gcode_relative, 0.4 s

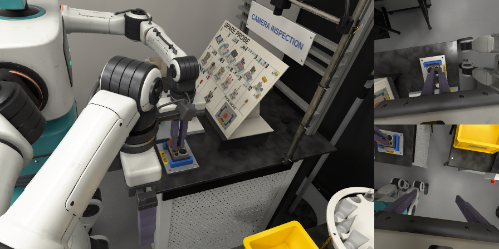R 230 -350 224, 0 0 -100, 0 -100 0, 128. L 410 -89 95, 0 0 -100, -100 1 0, 11. Base. Camera 179 -633 653, 33 70 -63, 93 -35 9

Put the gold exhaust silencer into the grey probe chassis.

T2 G91 G1 X-0.6 Y-0.5 Z-7.4 A0.0 B-0.1 C0.5 S0.0
